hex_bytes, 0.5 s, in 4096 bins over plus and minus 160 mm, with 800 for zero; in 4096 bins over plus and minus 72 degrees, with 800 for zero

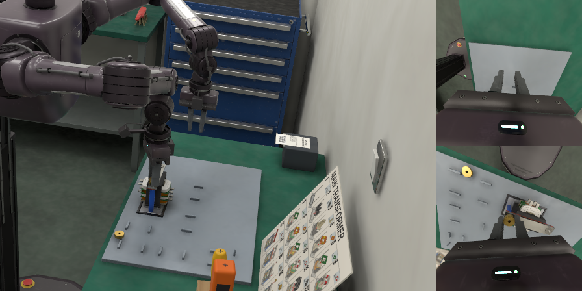R -73 859 1432, 0 100 0, -31 0 95, 23. L 27 828 1717, 0 100 0, 99 0 -11, 24. Base. Camera 975, 5 46 89, 99 -12 0

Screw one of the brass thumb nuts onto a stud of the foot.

80080180680080173EA6C800800800800800800C7F800800800
